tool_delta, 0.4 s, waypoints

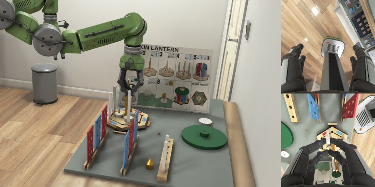R -7 477 1211, 0 100 -1, -99 0 16, 4, tips 18 -10 147, 18 10 147, -18 5 145, -18 -5 146. L -385 436 1523, 0 100 0, 66 0 -75, 126, tips 18 74 147, 18 -74 147, -18 -74 147, -18 74 147. Base. Camera 657, 3 37 93, 100 -7 0

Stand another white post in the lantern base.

R491523506500499501497t500519490i500472485m500478487r500524486 L500500500 B500500500
